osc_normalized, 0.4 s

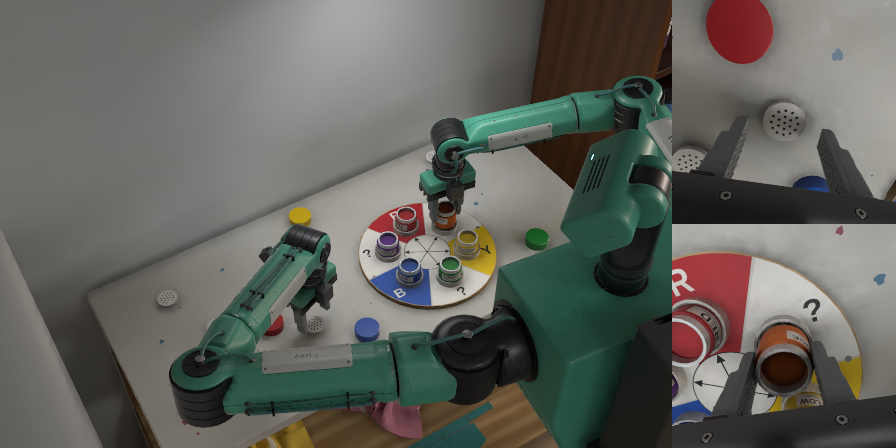R 585 11 59, 0 0 -100, 0 -100 0, 46. L 449 374 42, 0 0 -100, 51 -86 0, 63. Base. Camera -598 686 1465, 65 -23 -73, -38 -92 -4

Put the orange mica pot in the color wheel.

[0.003, 0.003, -0.101, 0.000, 0.000, 0.000, 0.32, -0.003, 0.004, -0.125, 0.006, 0.003, -0.007, -0.14, 0.000, 0.000, 0.000]
